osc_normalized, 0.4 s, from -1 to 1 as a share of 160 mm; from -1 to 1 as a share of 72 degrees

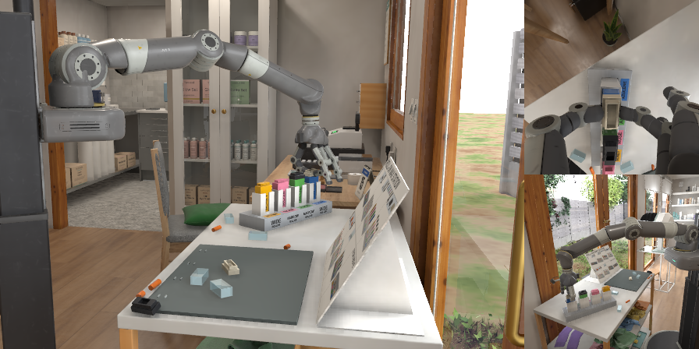R 811 79 130, 3 -4 -100, 38 -92 5, 20, tips 0 -23 155, 30 95 176, 0 20 159, -30 95 176. Base. Camera -69 -1455 438, 41 90 -17, 91 -41 1

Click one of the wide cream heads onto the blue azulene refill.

[-0.001, 0.003, 0.076, -0.001, 0.003, 0.001, 0.93, 0.000, 0.000, 0.000, 0.000, 0.000, 0.000, 0.000, 0.000, 0.000, 0.000, 0.000, 0.000, 0.000, 0.000, 0.000]
